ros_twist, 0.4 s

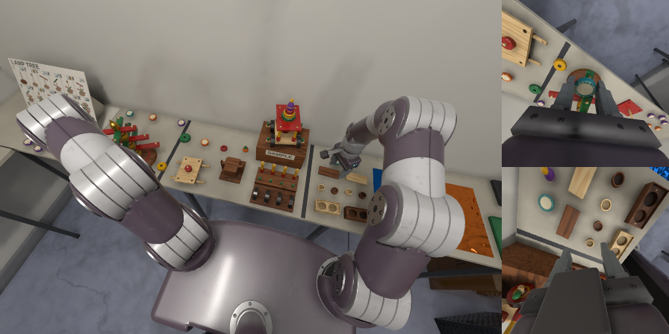R 491 -213 146, 4 -7 -100, -82 -57 1, 57. L 289 603 169, 18 9 -98, -45 89 0, 39. Base. Camera 7 19 863, 49 13 -86, 25 -97 0

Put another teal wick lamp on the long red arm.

right_twist: {linear: {x: 0.193, y: -0.050, z: -0.096}, angular: {x: -0.15, y: -0.12, z: 0.26}}
right_gripper: {position: 0.057}
left_twist: {linear: {x: 0.040, y: 0.047, z: -0.088}, angular: {x: 0.00, y: 0.00, z: 0.00}}
left_gripper: {position: 0.029}
cmd_vel: {linear: {x: 0.000, y: 0.000}, angular: {z: 0.000}}
